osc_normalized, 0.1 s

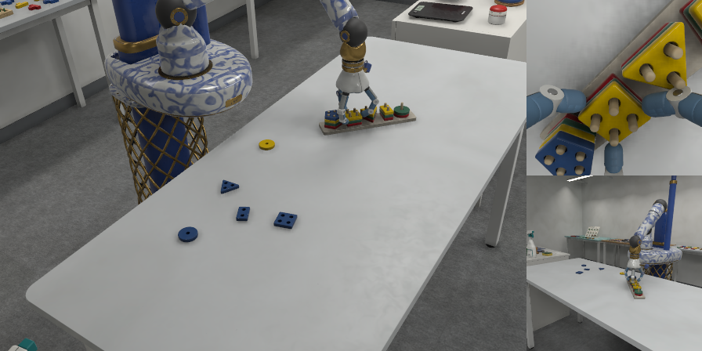R 443 295 34, 0 0 -100, 96 -29 0, 54, tips 0 -35 140, 29 17 135, -32 18 140. Base. Camera 1371 -798 833, -64 51 -57, 66 74 -7

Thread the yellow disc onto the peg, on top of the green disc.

[0.000, 0.000, 0.043, 0.000, 0.000, 0.000, 0.21, 0.000, 0.000, 0.000, -0.011, -0.004, -0.010, 0.000, 0.000, 0.000, 0.000, 0.000, 0.000]
